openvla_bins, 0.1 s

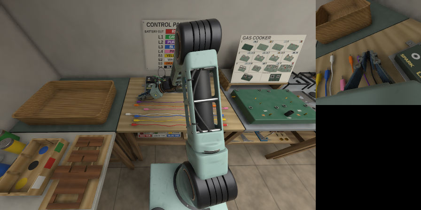R -125 -58 762, -80 25 54, 20 -75 63, 13. Base. Camera 565, 0 -65 -76

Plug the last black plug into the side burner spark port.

131 121 120 133 129 119 0 128 128 128
